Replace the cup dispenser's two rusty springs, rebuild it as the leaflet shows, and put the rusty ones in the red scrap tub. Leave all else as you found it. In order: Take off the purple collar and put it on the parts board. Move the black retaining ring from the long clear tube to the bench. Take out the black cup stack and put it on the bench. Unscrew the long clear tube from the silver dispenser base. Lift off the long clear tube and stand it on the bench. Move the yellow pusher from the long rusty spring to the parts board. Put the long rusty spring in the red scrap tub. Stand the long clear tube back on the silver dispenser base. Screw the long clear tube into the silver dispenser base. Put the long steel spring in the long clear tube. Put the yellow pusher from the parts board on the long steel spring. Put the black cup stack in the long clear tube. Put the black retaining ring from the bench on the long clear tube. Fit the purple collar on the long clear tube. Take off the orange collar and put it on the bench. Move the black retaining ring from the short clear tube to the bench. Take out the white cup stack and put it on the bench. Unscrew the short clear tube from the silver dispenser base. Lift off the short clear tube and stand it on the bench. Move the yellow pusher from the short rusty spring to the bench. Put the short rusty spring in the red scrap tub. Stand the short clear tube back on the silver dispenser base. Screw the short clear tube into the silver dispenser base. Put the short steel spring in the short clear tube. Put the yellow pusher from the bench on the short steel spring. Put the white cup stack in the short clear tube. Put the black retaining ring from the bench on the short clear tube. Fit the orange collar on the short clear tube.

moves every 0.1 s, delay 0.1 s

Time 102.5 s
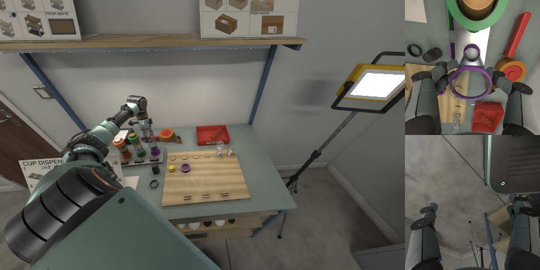C544 R556765193512599509421504562126t500425646i512574647m488574647e535630173 L417645399500600500481500598051t500534645i512466646m488465647e401587321 E535543

L500498498500448500500t500501501
L500498498500442500500
L500498498500442500500
L500498498500443500500
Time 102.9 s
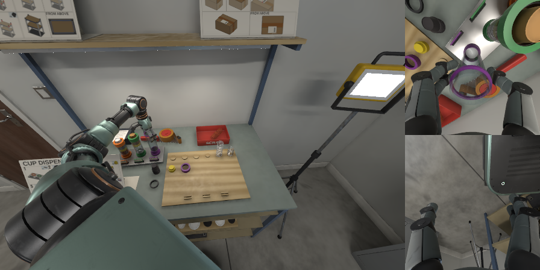C544 R556765193512599509421504562126t500425646i512574647m488574647e535630173 L417645399500600500420500560052t500535646i512466646m488466647e401587321 E535543

L501498498500443500500
L501498498500443500500
L501498498500444500500
L501498498500443500500
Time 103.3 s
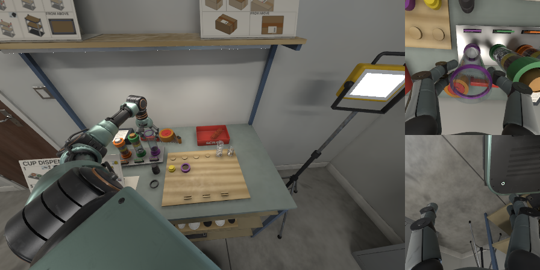C544 R556765193512599509421504562126t500425646i512574647m488574647e535630173 L417645399500600500402500481052t500535646i512466646m488466647e400586321 E535543

L501499499500443500500
L500499499500443500500
L501498498500441500500
L501498498500440500500
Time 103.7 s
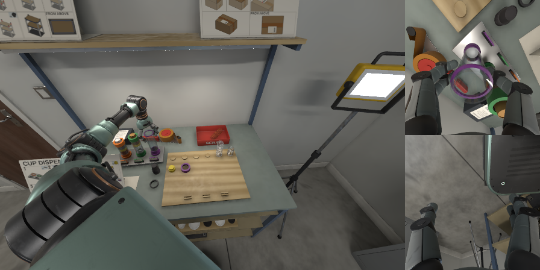C544 R556765193512599509421504562126t500425646i512574647m488574647e535630173 L417645399500600500449500414052t500535646i512466646m488466647e400586321 E535543

L501498499500441500500
L501498499500441500500
L501498499500440500500
L501498499500440500500
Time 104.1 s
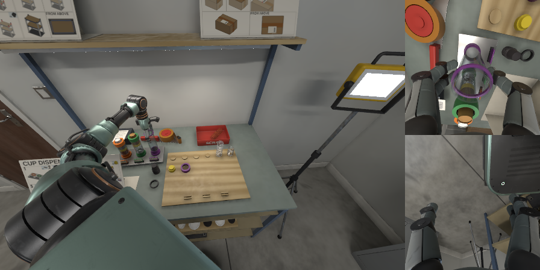C544 R556765193512599509421504562126t500425646i512574647m488574647e535630173 L417644398500600500533500405052t500535646i512466646m488466647e400586321 E535543

L501498500500440500500
L500498500500441500500
L500498499500440500500
L500498499500441500500
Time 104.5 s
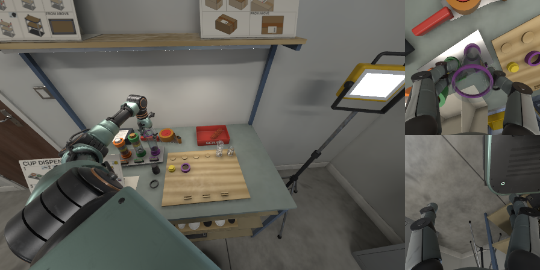C544 R556765193512599509421504562126t500425646i512574647m488574647e535630173 L417644399500600500594499465052t500535646i512466646m488466647e401587321 E535543

L500498499500441501500
L500498499500441501500
L501499499501441500500
L500498499501449500500
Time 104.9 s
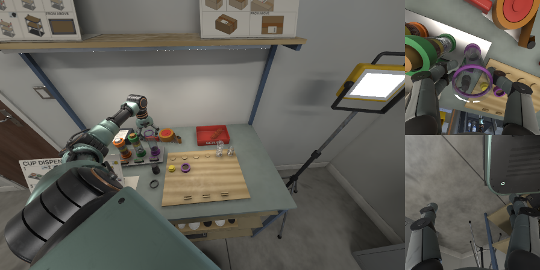C544 R556765193512599509421504562126t500425646i512574647m488574647e535630173 L417644399500600500587500549052t500535646i512466646m488466647e401587321 E535543

L500498499500461500500
L500498499500473500500
L501499499500483500500
L500499499500492500500
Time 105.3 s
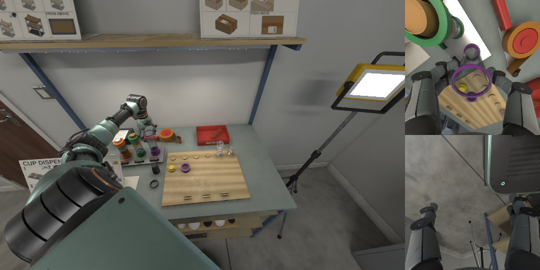C544 R556765193512599509421504562126t500425646i512574647m488574647e535630173 L417644399500600500551500586052t500535646i512466646m488466647e401586321 E535543

hold
hold
Lt500499500i500501500m500501500
L501498499500502500500t500490500i500509500m500509500
L501498499500504500500t500497499i500502500m500502500
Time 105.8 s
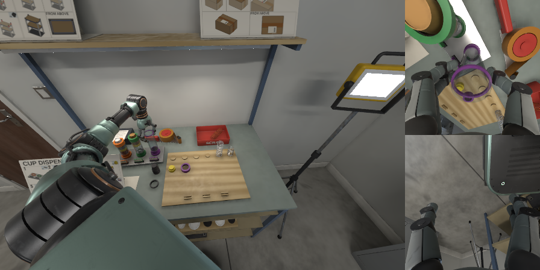C544 R556765193512599509421504562126t500425646i512574647m488574647e535630173 L417644399500600500547500588051t500535646i512467646m488466647e401587321 E535543

L500499499500505500500t500490498i500507499m500508499
L500499499500505500500t500482494i500513497m500514496
L500498499500507500500t500476492i500518495m500519495
L500498498500510500500
